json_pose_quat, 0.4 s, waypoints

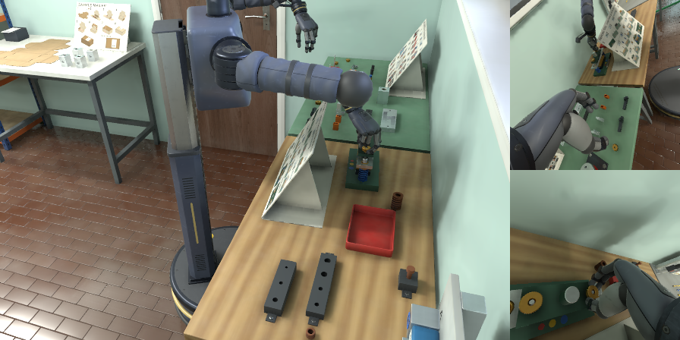R 500 -190 933, 0 1 -100, 54 -84 -1, 20, tips 14 28 124, 23 63 125, 6 63 125, -10 40 58, -21 40 53. L 418 400 1094, 0 0 -100, -33 94 0, 57, tips 15 -11 124, 24 -82 125, 6 -83 126, -10 -40 66, -21 -40 59. Base. Camera -6 -1329 1672, 9 82 -56, 99 -13 -4
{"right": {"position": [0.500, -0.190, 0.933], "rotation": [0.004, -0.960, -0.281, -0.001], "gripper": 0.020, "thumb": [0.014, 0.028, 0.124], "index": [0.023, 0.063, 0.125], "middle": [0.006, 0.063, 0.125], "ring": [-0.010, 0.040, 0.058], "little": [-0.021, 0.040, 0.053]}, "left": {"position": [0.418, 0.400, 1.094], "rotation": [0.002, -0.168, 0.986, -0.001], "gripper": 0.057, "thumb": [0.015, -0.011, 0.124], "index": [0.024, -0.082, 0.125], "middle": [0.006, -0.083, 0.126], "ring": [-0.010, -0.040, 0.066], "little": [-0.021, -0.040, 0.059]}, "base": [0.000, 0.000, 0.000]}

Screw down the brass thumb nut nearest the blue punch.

{"right": {"position": [0.500, -0.190, 0.934], "rotation": [0.000, -0.999, -0.041, 0.001], "gripper": 0.005, "thumb": [0.017, 0.045, 0.119], "index": [0.023, 0.055, 0.123], "middle": [0.006, 0.055, 0.122], "ring": [-0.011, 0.042, 0.057], "little": [-0.021, 0.041, 0.051]}, "left": {"position": [0.417, 0.399, 1.094], "rotation": [0.001, -0.168, 0.986, -0.001], "gripper": 0.056, "ring": [-0.010, -0.040, 0.065]}}
